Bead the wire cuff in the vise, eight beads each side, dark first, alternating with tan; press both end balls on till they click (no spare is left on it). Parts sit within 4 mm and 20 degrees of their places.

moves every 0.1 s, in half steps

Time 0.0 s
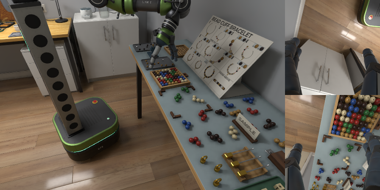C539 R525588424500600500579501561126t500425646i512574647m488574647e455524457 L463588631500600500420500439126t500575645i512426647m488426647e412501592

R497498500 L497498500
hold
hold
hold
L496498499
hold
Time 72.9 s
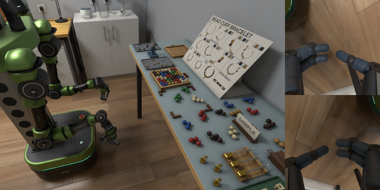C539 R449745420500600500423500564012t500484629i512514630m488514630e357700399 L417745540500600499534501594012t500515629i512486631m488486630e327700510

R499554499e500554500 L499554501e500554500
R499552499e500554500 L500552500e500554500
R500552500e500554500 L500552500e500554500
R500552500e500554500 L500550500e500554500
R500552500e500554500 L500552500e500554500
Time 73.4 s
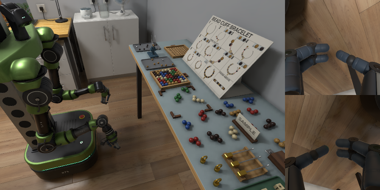C539 R449756420500600500423500564012t500484629i512514630m488514630e357710399 L417756540500600499534501594012t500515629i512486631m488486630e327710510

R499552501e500554500 L500552500e500554500
R499552501e500554500 L500554500e500554500
R500550500e500554500 L500550500e500554500
R500544500e501554501 L500544500e500554500
R500534500e501548501 L500534500e501548501
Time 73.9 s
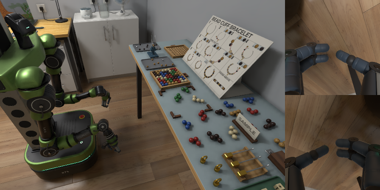C539 R449766420500600500423500564012t500484629i512514630m488514630e357721399 L417766540500600499534500594012t500515629i512486631m488486630e327721510

R500524500e501536501 L499524499e500536500
R500516500e500520500 L499514499e500520500
R500508500
hold
hold
hold
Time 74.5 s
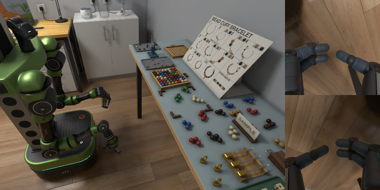C539 R449768420500600500423500564012t500484629i512514630m488514630e357726399 L417768540500600499534501594012t500515629i512486631m488486630e327726510

L504506496500502500500
L508510489500504500500
L518520479500508500500
L527528465500510500500
L540542449500516500500
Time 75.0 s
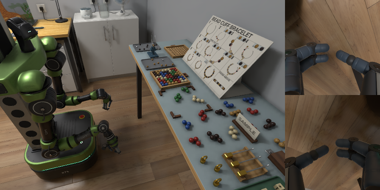C539 R449768420500600500423500564012t500484629i512514630m488514630e357726399 L420772536500600500538501593012t500515629i512486631m488486630e328726511

L551552435500520500500
L564564422499524499500
L569572414497528500500
L574576407497528500500
L572576405497530500500
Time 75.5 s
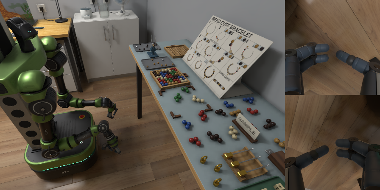C539 R449768420500600500423500564012t500484629i512514630m488514630e357726399 L433785520499600499553501585012t500515629i512486631m488486630e337728514

L569570411499528499500
L562564418499526499500
L555556428499522499500
L547550439497518500500
L538540451497514500500
